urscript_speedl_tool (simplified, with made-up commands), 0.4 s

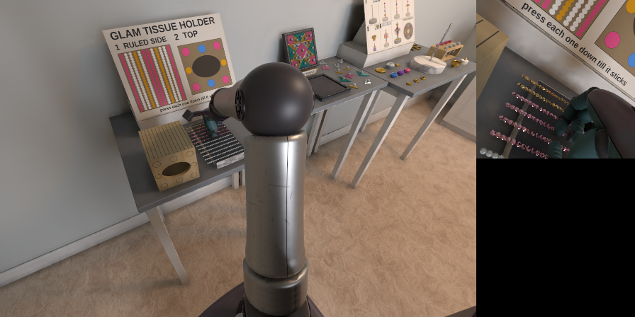R -100 544 670, -3 100 6, -40 -6 92, 0, tips 17 36 106, 18 58 107, 6 43 74, -10 40 66, -22 39 60. Base. Camera 579, 0 71 71, 100 0 0

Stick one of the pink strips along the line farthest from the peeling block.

speedl(in_tool([0.000, 0.002, 0.015, 0.01, -0.02, -0.02]), a=5)
rq_move(255)
set_thumb([0.000, 0.000, 0.000])
set_index([0.000, 0.000, 0.000])
set_middle([0.000, 0.000, 0.000])
set_ring([0.000, 0.000, 0.000])
set_little([0.000, 0.000, 0.000])
set_base([0.000, 0.000, 0.000])
